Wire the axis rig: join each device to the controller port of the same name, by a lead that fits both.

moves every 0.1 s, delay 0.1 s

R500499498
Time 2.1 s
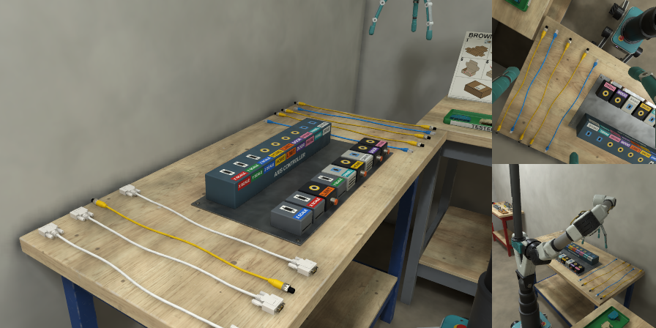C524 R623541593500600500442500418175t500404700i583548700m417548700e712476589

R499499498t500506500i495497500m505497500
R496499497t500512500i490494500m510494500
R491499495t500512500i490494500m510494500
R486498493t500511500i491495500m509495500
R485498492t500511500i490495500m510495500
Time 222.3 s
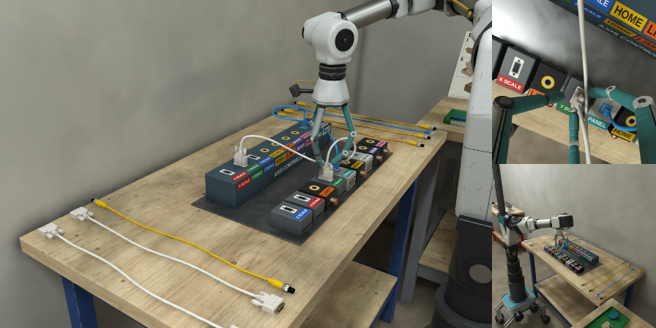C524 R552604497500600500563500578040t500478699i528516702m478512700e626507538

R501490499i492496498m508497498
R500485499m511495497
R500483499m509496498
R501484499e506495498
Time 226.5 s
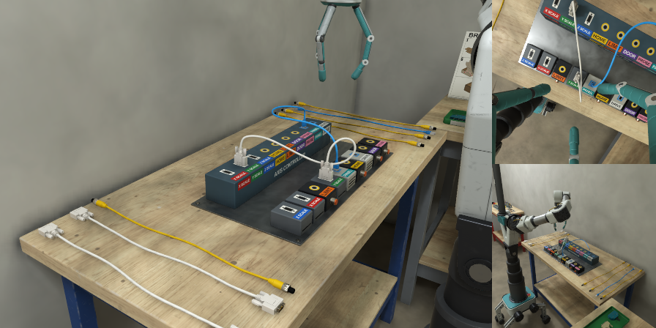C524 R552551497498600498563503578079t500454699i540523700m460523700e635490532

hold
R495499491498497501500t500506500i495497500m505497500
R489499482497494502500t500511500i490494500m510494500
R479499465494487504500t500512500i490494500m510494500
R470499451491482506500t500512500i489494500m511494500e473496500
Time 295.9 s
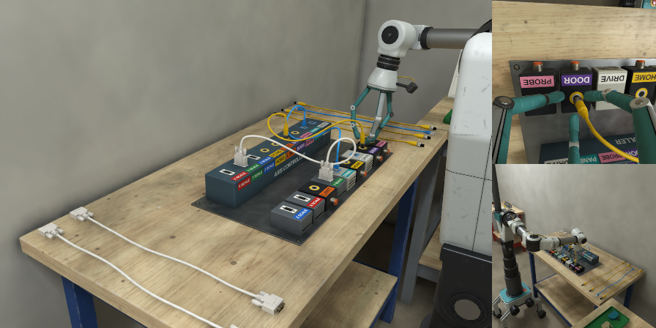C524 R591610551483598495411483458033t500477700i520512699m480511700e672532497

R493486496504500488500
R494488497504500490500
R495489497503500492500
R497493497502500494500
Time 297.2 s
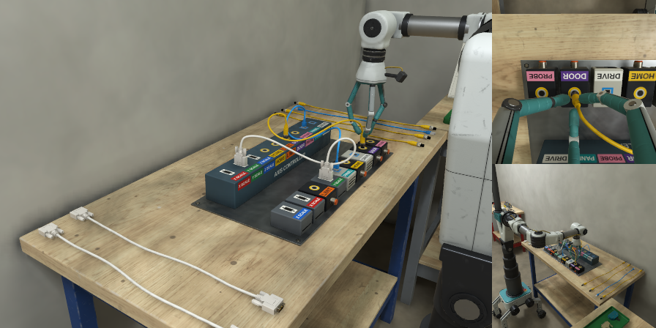C524 R589605550500600500409500458012t500488700i512507700m489506700e665529502

Rt500526488i467481482m533481482
Rt500523490i467482483m533482483
Rt500518492i471487485m530485484
Rt500510497i480493492m520489490
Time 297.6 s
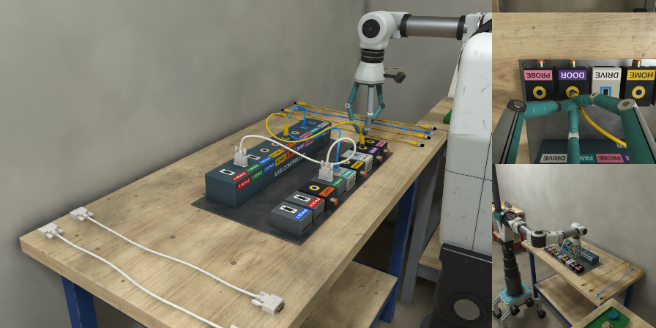C524 R588605549500600500409500458000t500499695i505499696m495503697e664528503

Rt500491505i502506503m496502502
R501499499t500495503i496502500m504498499
R502500499t500493503i500505501m498502501
R504501500
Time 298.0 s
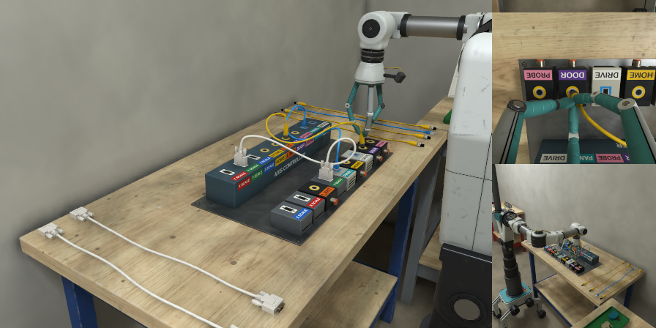C524 R588605549500600500409500458002t500495698i509500699m493503699e664528503

R505502500i500504501
R504502499i500504501
hold
hold
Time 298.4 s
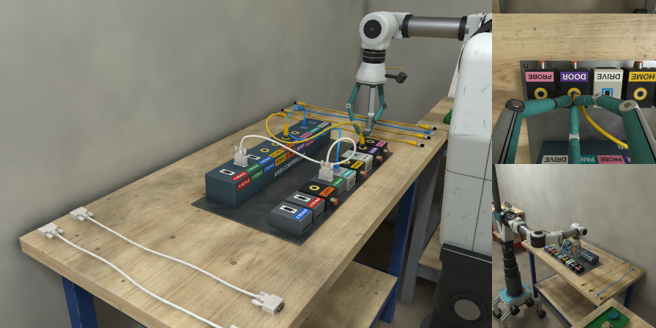C524 R589605549499600500409500458005t500491699i507504699m492505699e665529502

R500499499
Ri502502502m500499500
hold
Ri502503502
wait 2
R500502499i503503501
R501505499
R501509499i503503502
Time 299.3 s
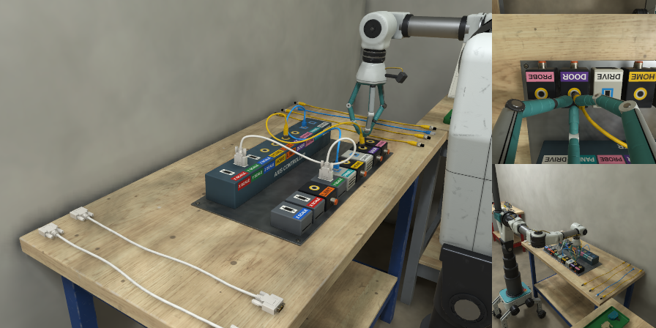C524 R589605550500600500409500458005t500491699i507504699m492505699e665529502

R502512499
R502516500
R503519501
R503521501i504504505
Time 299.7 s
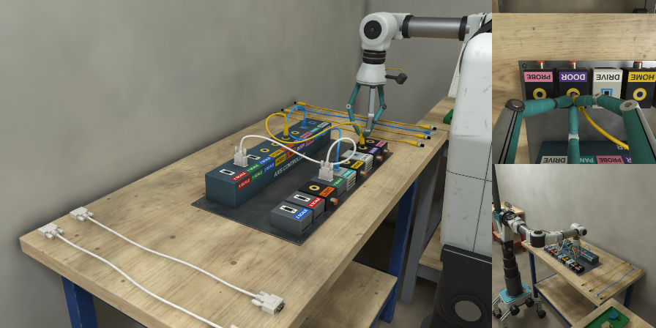C524 R588606549499600500409499458005t500491699i507503697m491504699e665529502

R504522502i504505506m501502501
Ri505506507
Ri506507508m502503501
Ri506508508m503504501
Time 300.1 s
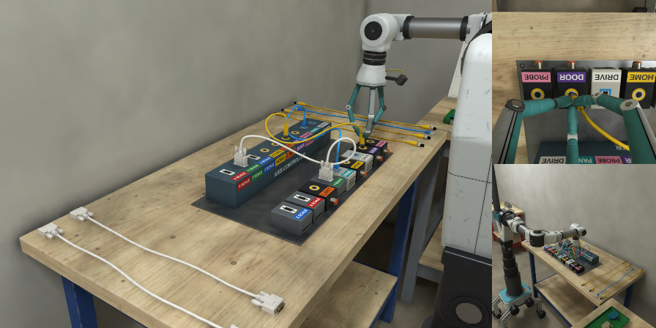C524 R588606548498600500409498458005t500491699i506502696m490503699e665529502

Ri507508509
Ri507508509
Ri508509510
R503520503t500494500i513512510m499507501
R502516502t500489500i520516509m493511500
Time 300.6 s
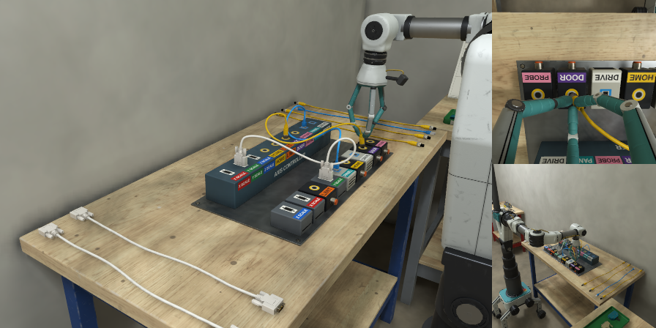C524 R588606549498600500409498458005t500491699i506503696m490504699e665529502

R501512501t500489500i525518509m489513500
R500507500t500493500i526519509m490507500
R499503498i526519508m496499500
R497494497i500499498m500496500
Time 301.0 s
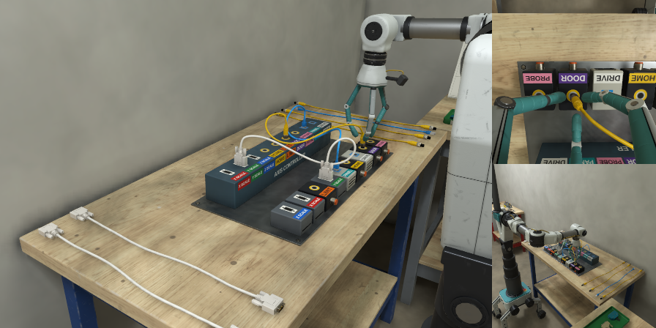C524 R589608549499600499409499458039t500478699i526518704m480516700e665529502

Ri489491495m501496500
R499492496i488490495
R500494498
R502494500
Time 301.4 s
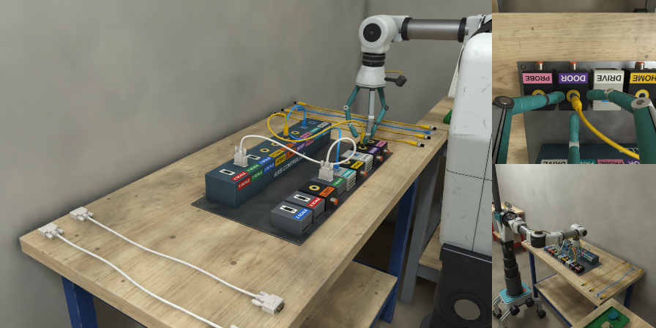C524 R589607549500600500409500458035t500477699i522514700m480511700e665529502

R503494502i499499500
R503495502
hold
hold
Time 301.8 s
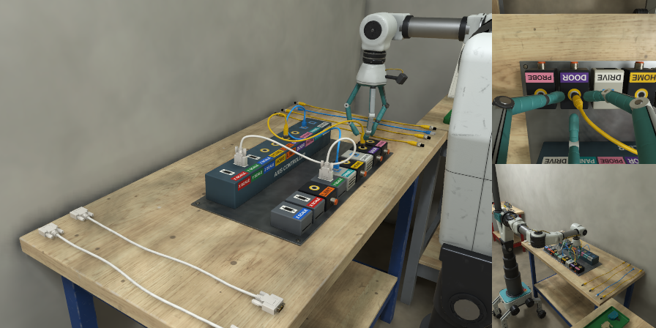C524 R589606550500600500409500458032t500477699i519511700m480511700e665529502

hold
R499498497t500501500i499499500m501499500
R497497495t500506500i494496500m506497500
R496497494t500512500i490494500m511494500
R495497494t500507500i495497500m506497500
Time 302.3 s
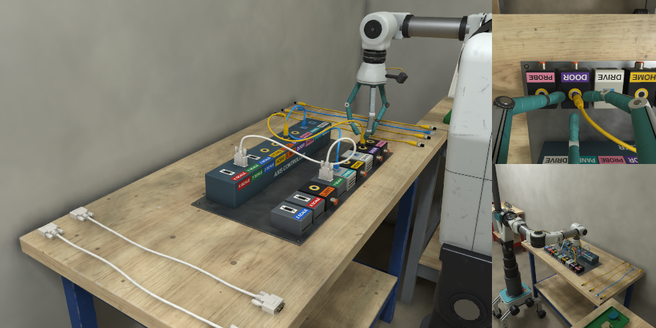C524 R589605550500600500409500458028t500480699i517510700m482510700e665529502

R497497495t500510497i487492495m514492495
Rt500523490i470483485m529483485
Rt500533484i458476475m541477475
Rt500525488i464481480m535481480
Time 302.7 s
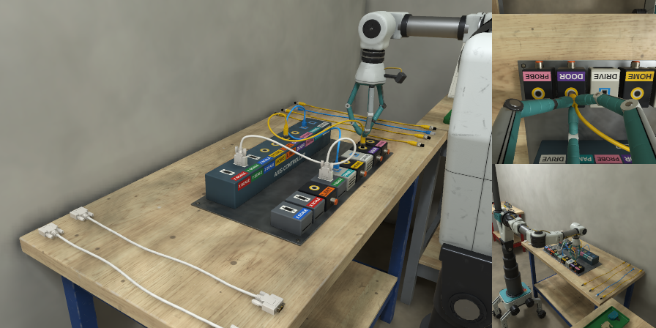C524 R588605548500600500409500458003t500493697i508503698m493503698e665528502

Rt500519492i468487483m531482482
Rt500516494i470488485m525481485
R500499499t500490505i502507503m492499503
R501500500t500494503i495503500m499495500
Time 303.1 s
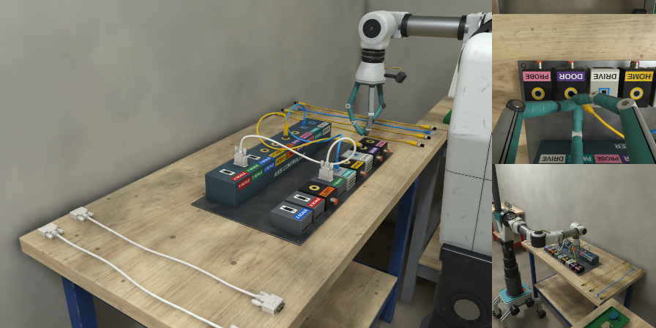C524 R588605548500600500409500458000t500499694i506498697m500506697e665528502

R503500501t500504499i484497494m512490494
R504501502t500497502i500504501m497501501
R504502502
R504503502t500497502
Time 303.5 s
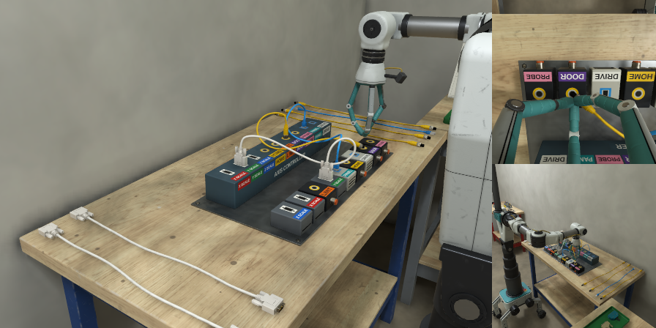C524 R588605549500600500409500458000t500493698i506502698m496503698e665528502

R502506500
R501508499i501500500
R501510499
R500510499
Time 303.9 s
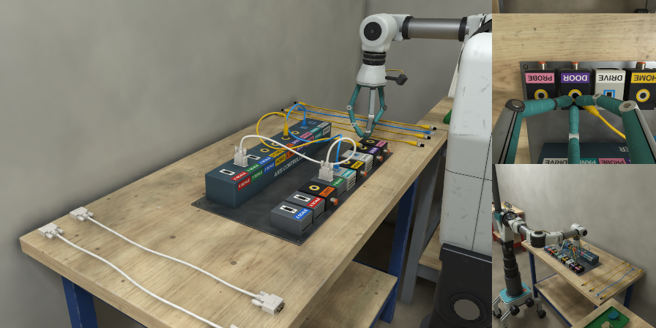C524 R589607550500600500409500458006t500491699i507505700m492504699e665528502

R501511499
R500510498
R500509498
R500507498
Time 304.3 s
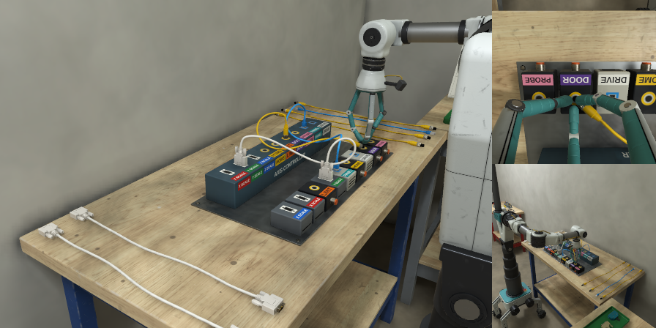C524 R589611550500600500409500458006t500491699i508505699m492504699e665529502

hold
hold
hold
hold
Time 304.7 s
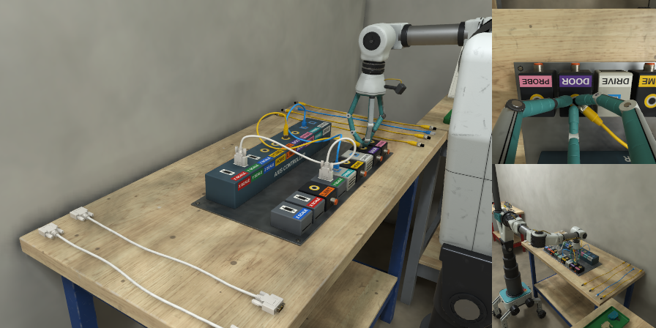C524 R589613550500600500409500458006t500491699i509504699m492504699e665529502

R500501499t500497500i502503500m498502500
R500502499t500492500i508506500m492506500
Rt500488500i513509500m487509500
Ri509506500m491505500
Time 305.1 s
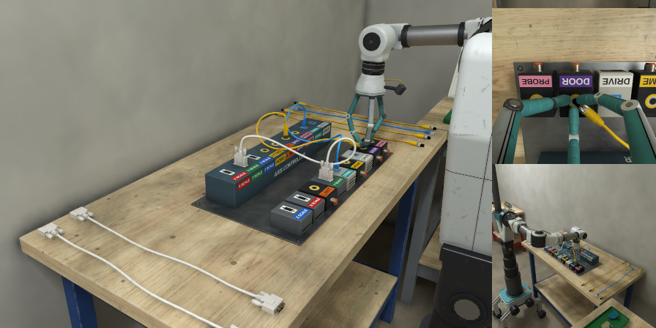C524 R589613550500600500409500458014t500487700i511507699m489506699e665529502

Ri503502500m496502500
R500497498m500499500
R500493498i499499500
R500488498
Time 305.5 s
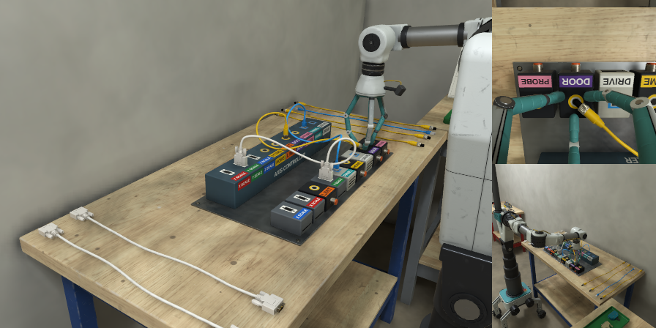C524 R589614550500600500409500458033t500478700i520512699m480512699e665529502

R500483498
R500479499
R501479498
R501482498
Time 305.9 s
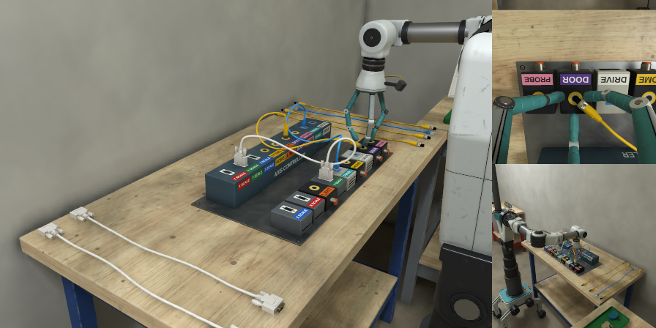C524 R589610550500600500409500458032t500478700i519511699m480511699e665528502

R500487498
hold
hold
hold
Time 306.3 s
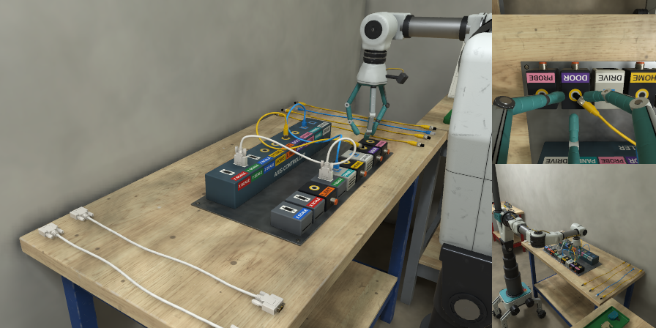C524 R589606550500600500409500458032t500478700i519511699m480511699e665528502

hold
R497497497501501497500t500501500i499499500m501500500
R492496495503501494500t500509498i490494497m511494497
R483494492506502487500t500502500i499499500m502499500
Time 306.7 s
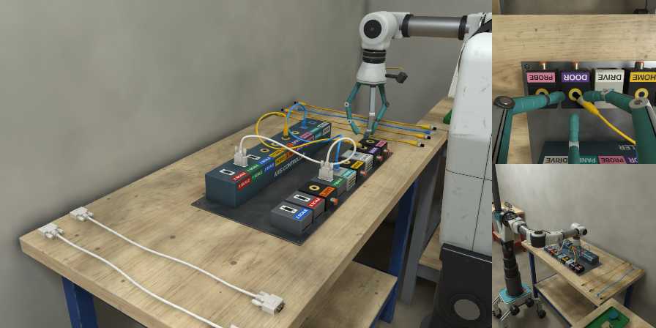C524 R589605550501600500409501458030t500479699i518511699m481511699e665528502

R476493490508503482500t500506498i493496498m507496498
R470491487510504477500t500498501i503502502m497502502
R467491487511505475500
R467491486511504475500
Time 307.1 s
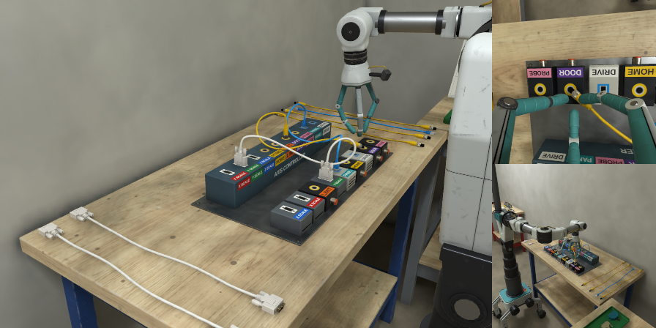C524 R583603547520598508410521462020t500483699i514508699m486508699e654525509

R468491487510504476500
R474493489508503480500
R481494491506503484500
R489496494
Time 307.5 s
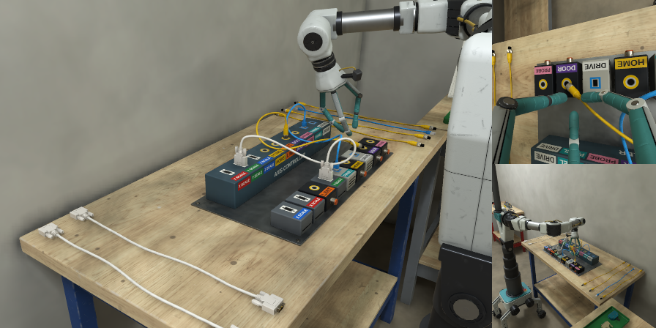C524 R576601545541590516416544468024t500482699i516510700m484509700e632520517

hold
hold
R500499498501500500500
hold
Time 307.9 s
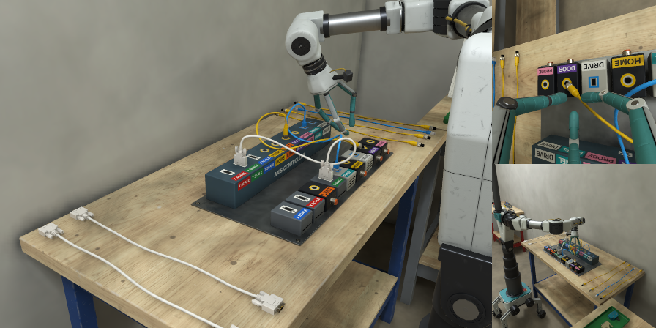C524 R574600544549585518420552471025t500482699i516510700m484509700e625520518

hold
hold
R505502500
R510505502
R516510504
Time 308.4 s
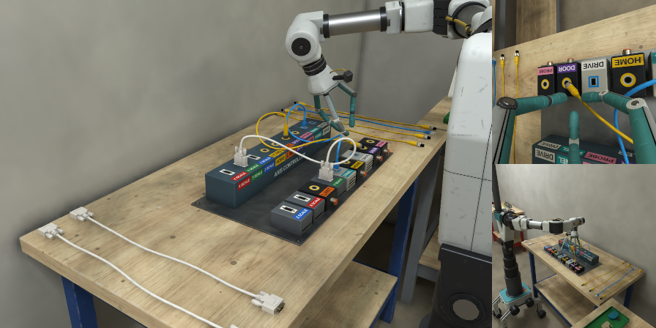C524 R574600544549585518420552471025t500482699i516510700m484509700e625520518

R520514505
R520517505
R517519504
R512518503e504497500
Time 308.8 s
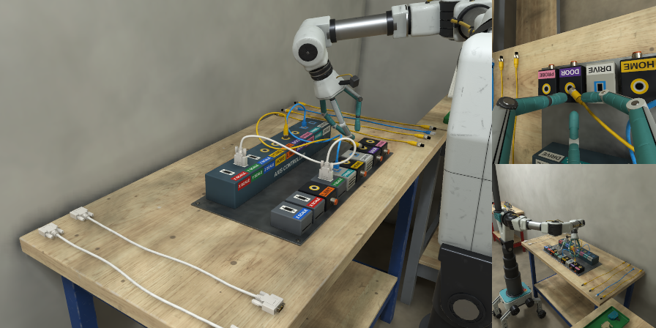C524 R579604546549585518420552471025t500482699i516510700m484509700e629521517

R508517502e499496500
R505513501
R503509500500500500500
hold
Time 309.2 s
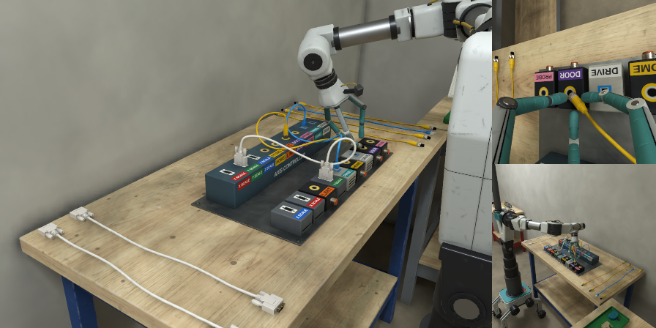C524 R582610547549585518420552471025t500482699i516510700m484509700e630521517

hold
hold
hold
R500498497
R500497496
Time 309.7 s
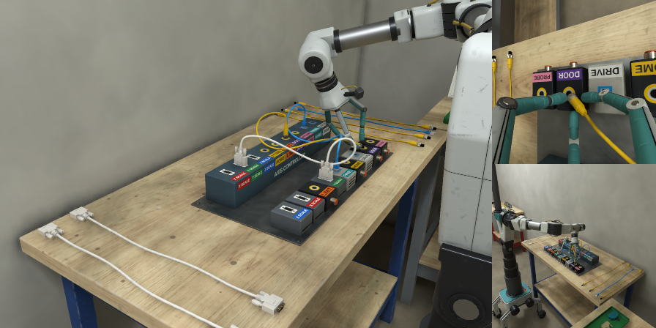C524 R582612547549585518420552471025t500482699i516510700m484509700e630521517

hold
hold
R500498498
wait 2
Ri487492498m513492498
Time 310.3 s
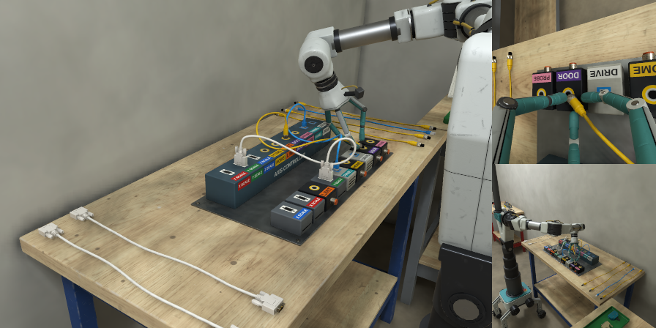C524 R582611547549585518420552471025t500482699i516510700m484509700e630521517

hold
Ri489493498m511494498
Ri482493495m518494495
Ri478495494m522495493
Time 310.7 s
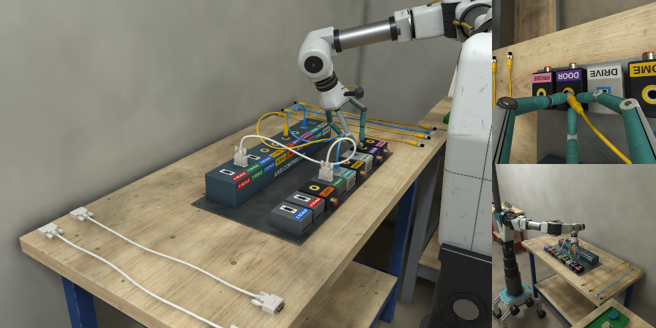C524 R582611547549585518420552471015t500482699i512503700m488503700e630521517

Ri475497492m526496491
Ri471500490m528499490
Ri470502489m530501489
Ri469503489m530503489
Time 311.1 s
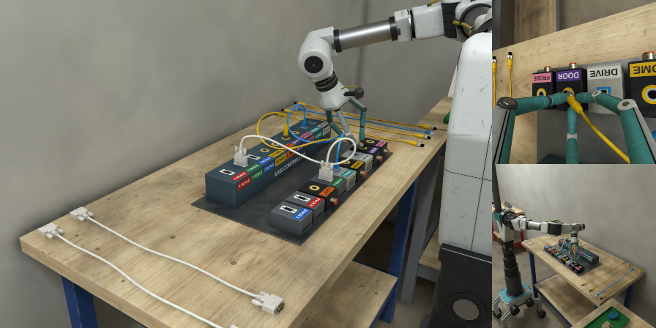C524 R582611547549585518420552471014t500482699i510503701m489503701e630521517

hold
hold
hold
R501494499499500503500
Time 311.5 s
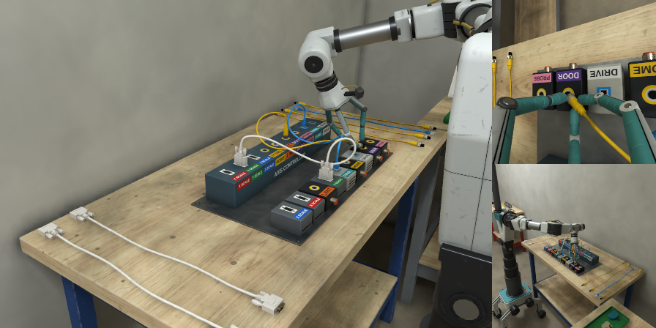C524 R582611547549585518420552471017t500482699i510507701m489508701e630521517

R501488499498500505500
R502484499497500508500
R503483499497500508500
R502487499498500506500
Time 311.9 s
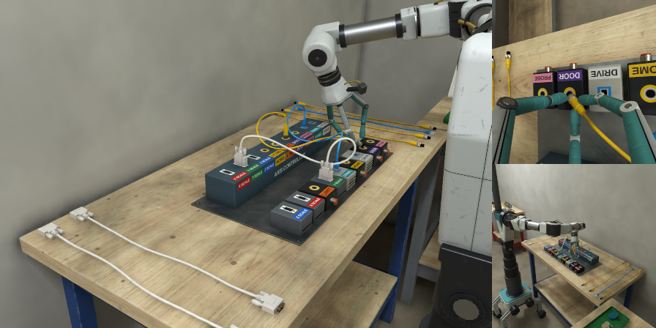C524 R582608547544588516417547470017t500482699i510508701m489509701e634521516

hold
hold
R500497498
hold
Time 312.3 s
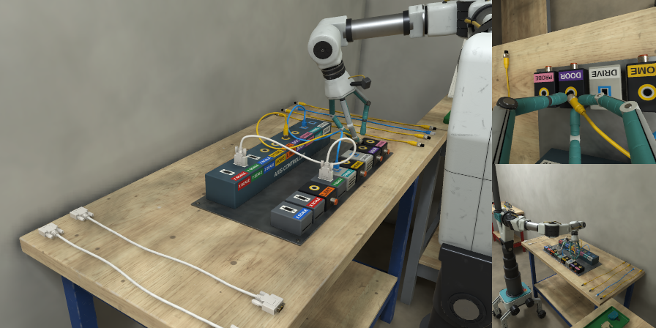C524 R582606547541590515415543470017t500482699i510508701m489509701e638521515

hold
R502497500499499504500
R505496501497499508500
R510495503494499515500
R515494504492498521500
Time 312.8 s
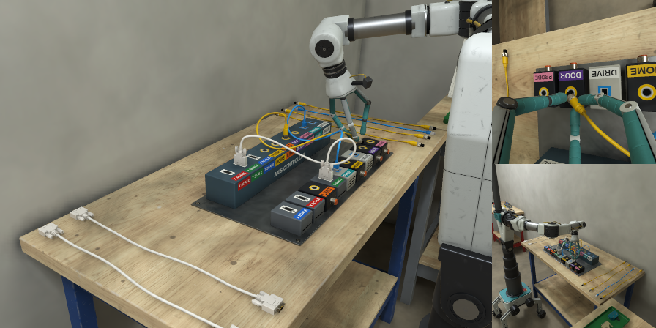C524 R583606547538591514414541469017t500482699i510508701m489509701e640521515

R518494506490498526500
R519493507488497529500
R520494507487497530500
R519494508487497530500
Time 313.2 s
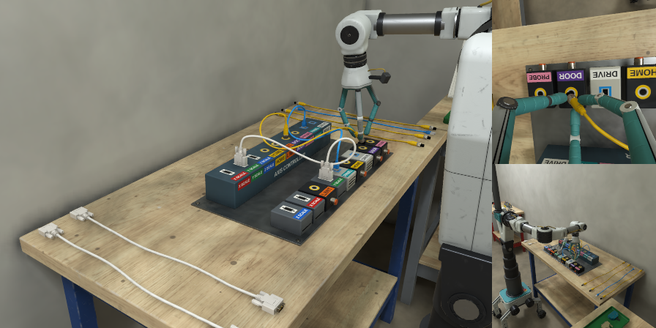C524 R586605548515599505408515464017t500482699i510508701m489509701e656525507

R518497507487497530500
R516498507487497530500e531516475
R514502505487498530500e524515480
R511505504488499528500e518515483
